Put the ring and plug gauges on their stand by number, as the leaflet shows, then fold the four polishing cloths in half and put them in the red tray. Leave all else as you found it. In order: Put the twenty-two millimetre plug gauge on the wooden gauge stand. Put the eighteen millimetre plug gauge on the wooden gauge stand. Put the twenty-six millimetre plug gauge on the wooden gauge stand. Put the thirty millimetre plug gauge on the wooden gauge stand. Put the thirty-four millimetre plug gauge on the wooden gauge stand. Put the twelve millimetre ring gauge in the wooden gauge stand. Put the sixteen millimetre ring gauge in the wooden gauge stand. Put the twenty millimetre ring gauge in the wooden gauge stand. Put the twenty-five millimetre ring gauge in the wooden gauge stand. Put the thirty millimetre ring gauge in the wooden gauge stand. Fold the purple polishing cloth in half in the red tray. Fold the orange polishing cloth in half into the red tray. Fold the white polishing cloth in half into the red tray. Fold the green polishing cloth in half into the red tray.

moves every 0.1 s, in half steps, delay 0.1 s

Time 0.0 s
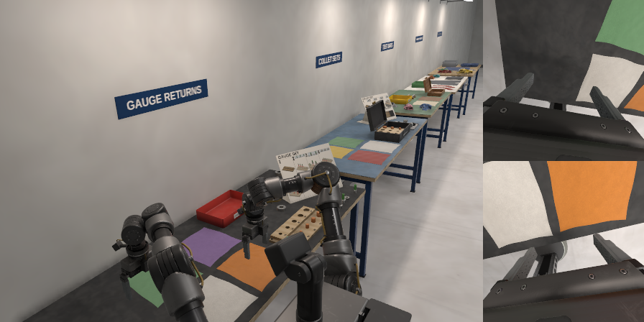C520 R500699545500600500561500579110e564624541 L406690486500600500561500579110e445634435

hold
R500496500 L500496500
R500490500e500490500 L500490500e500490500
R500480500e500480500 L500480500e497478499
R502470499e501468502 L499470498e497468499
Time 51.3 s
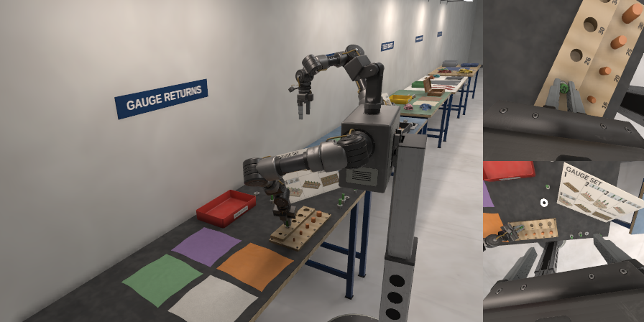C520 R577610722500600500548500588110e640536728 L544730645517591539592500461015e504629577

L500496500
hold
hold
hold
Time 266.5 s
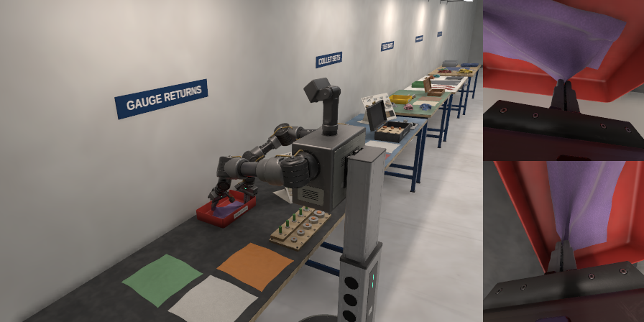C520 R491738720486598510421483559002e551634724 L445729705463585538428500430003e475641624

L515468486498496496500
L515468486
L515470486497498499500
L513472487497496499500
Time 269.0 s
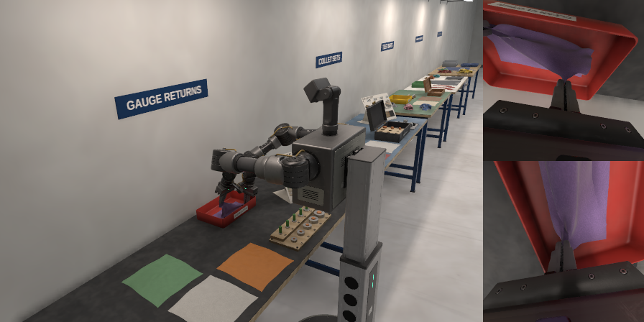C520 R491738720486598510421483559002e551634724 L457719693470592526435500424002e469631620

hold
hold
L500500500
hold
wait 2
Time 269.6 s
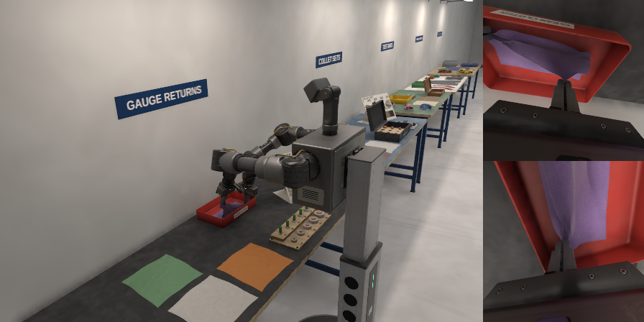C520 R491738720486598510421483559002e551634724 L458719692471593524435500424002e469631620

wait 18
L498502501
L494506505
L490512507
L487518511501500502500
L483524515
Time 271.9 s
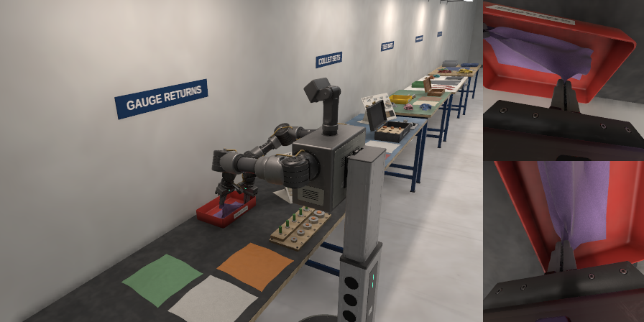C520 R491738720486598510421483559002e551634724 L457721693471593524436500424002e470632620

L479526517503500501500
L478526518503500501500
L479530512
L483532511501500502500
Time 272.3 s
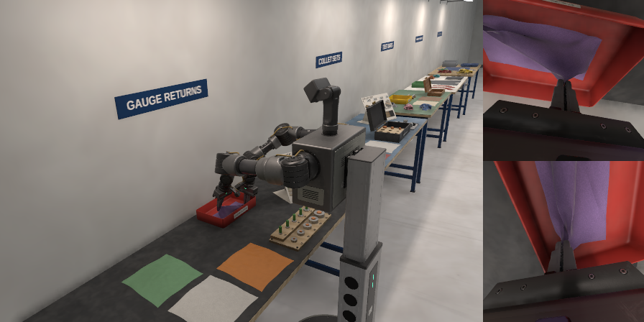C520 R491738720486598510421483559002e551634724 L452727696471592525435500424002e472636623

L484534508502498504500
L486534507
L487532504503498501500
L488528504
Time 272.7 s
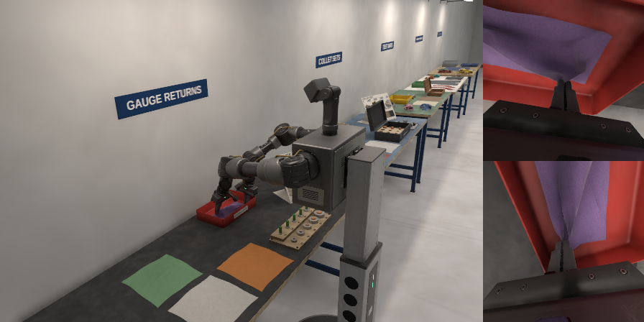C520 R491738720486598510421483559002e551634724 L449734698469592525436500423002e476642625

L492522502
L495516503501500502500
L496510502
hold
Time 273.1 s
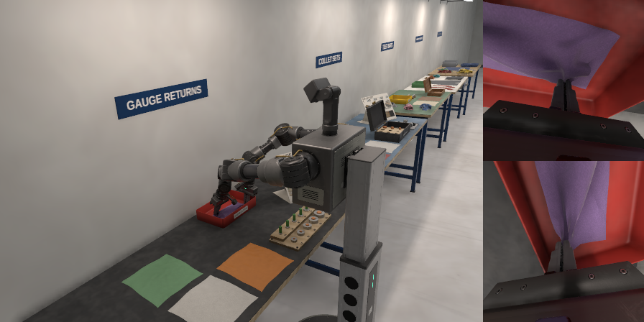C520 R491738720486598510421483559002e551634724 L447738698469591526436500423002e479646626

L499502498
hold
hold
hold
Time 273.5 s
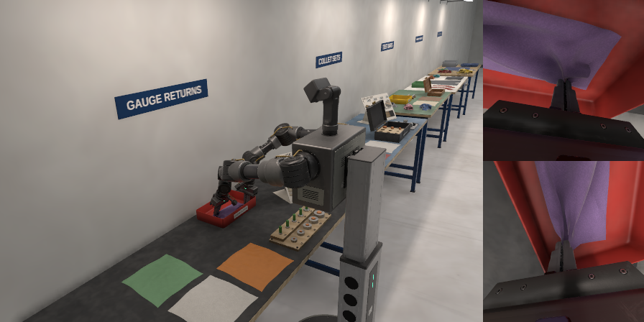C520 R491738720486598510421483558002e551634724 L447739698469591526436500423002e479647627

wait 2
R500502500500500500513 L500502500
L500504500
R500502500 L500506500
L500506500
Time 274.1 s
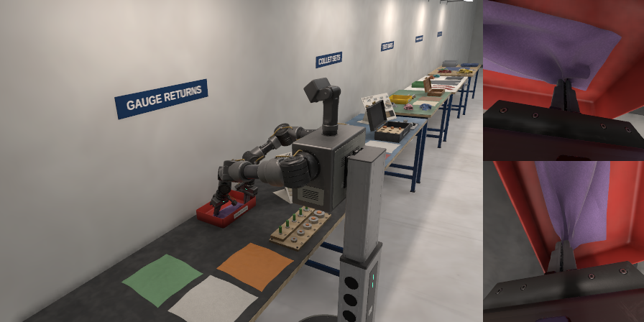C520 R491738720486598510421483558009e551635724 L447739698469591526436500423002e480647627

L500506500
L500506500
R500496500
R500490500
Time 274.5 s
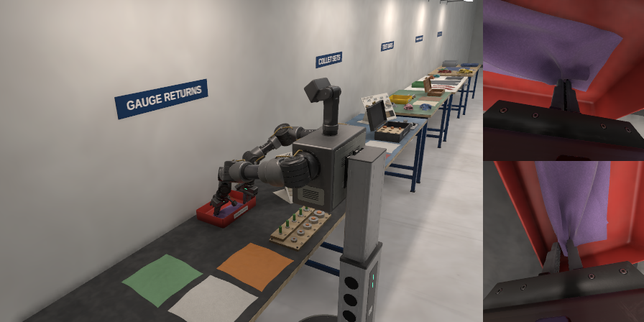C520 R491738720486598510421483558015e551635724 L447740698468591526436500423002e480648627

R498480501
R498472501
R498464501
R494462501500500500496
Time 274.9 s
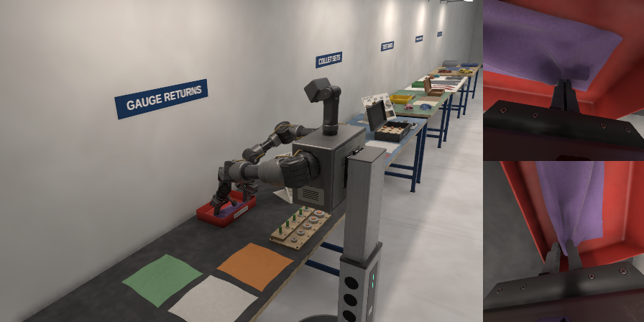C520 R491733720486598510421482558015e551632725 L447740698468591526436500423002e480648627

R483470506501500502497
R473484509500502504494
R463496511500502509500
R457504512501502511500
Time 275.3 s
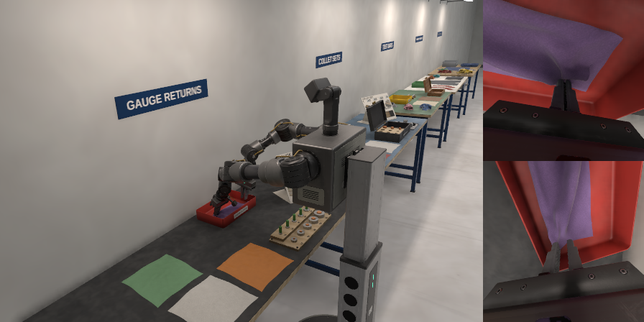C520 R487728722483598510422480559015e551628725 L447740698468591526436500423002e480648627

R453508514501502511500
R451508513501502511500e483514479
R452510515501502511500e482512478
R453510514501502511497
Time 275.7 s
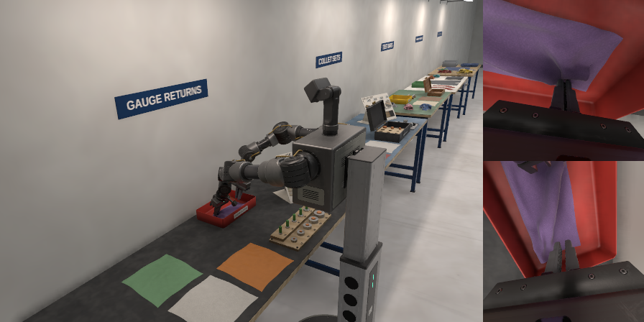C520 R478729724476596511424474560008e548631722 L447740698468591526436500423002e480648627

R460514513501502511500
R466518512500502509497
R478528509
R485534505
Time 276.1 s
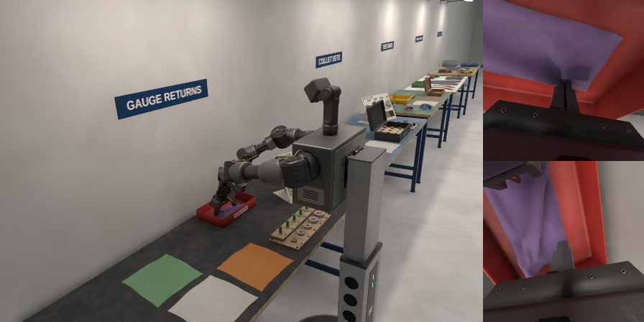C520 R469733727470595511427470561000e544637716 L447740698468591526436500423002e480648627

R493534504
R496528502
R499520503
R499514503
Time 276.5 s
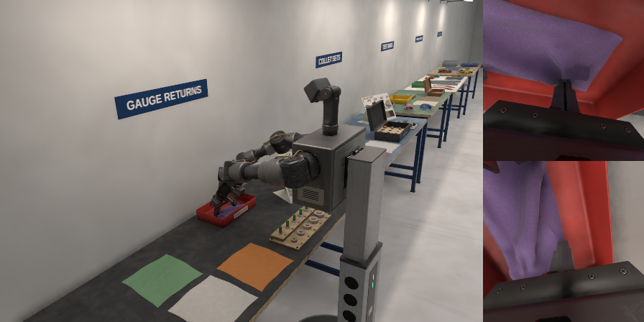C520 R469739727470595511427470561000e543642713 L447740698468591526436500423002e480648627

R498508501
hold
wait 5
R499502503
R501502506
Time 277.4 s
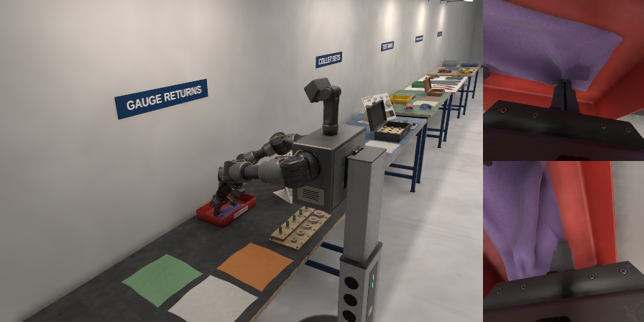C520 R469740728470595511427469561000e543644712 L447740698468591526436500423002e480648627

R502502508
R504502512
R504502513
R507502514
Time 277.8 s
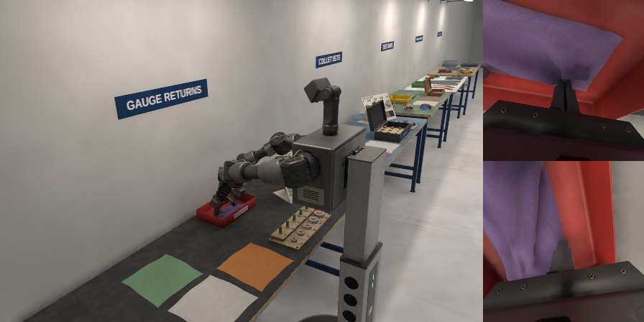C520 R469740729470595511427469561000e543644713 L447740698468591526436500423002e480648627

R507502514
R507502514
R506502513
R508502512
